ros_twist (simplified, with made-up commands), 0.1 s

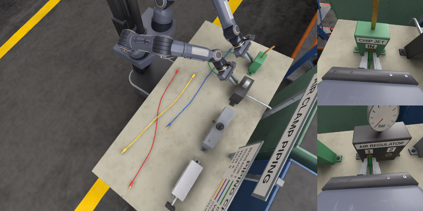R 734 -40 58, 78 0 -62, 0 -100 0, 12. L 735 150 58, 77 0 -64, 0 -100 0, 13. Base. Camera 715 -644 1062, -26 21 -94, 81 58 -10

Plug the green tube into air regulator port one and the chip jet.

right_twist: {linear: {x: -0.023, y: -0.002, z: -0.001}, angular: {x: 0.00, y: 0.00, z: 0.00}}
right_gripper: {position: 0.000}
left_twist: {linear: {x: -0.020, y: 0.003, z: 0.001}, angular: {x: 0.00, y: 0.00, z: 0.00}}
left_gripper: {position: 0.000}
cmd_vel: {linear: {x: 0.000, y: 0.000}, angular: {z: 0.00}}
